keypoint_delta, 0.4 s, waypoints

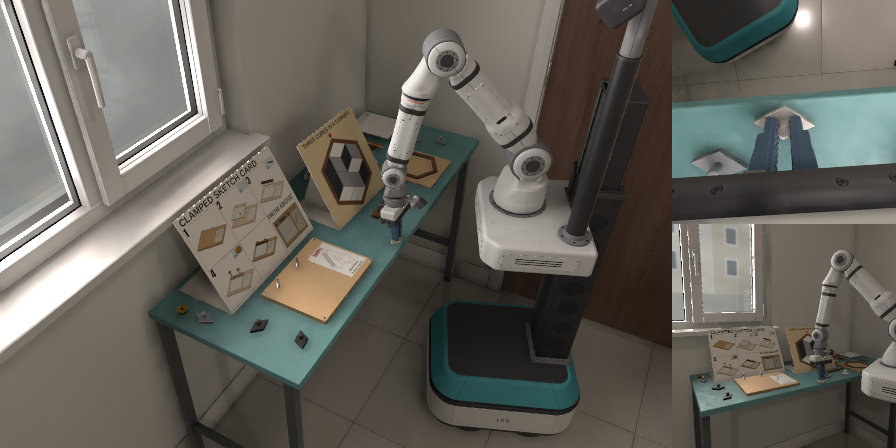R 174 1206 1439, 8 100 -4, -49 0 -87, 11. Base. Camera 1231, -1 63 78, 100 1 0

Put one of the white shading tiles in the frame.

R501462511495500490505500509
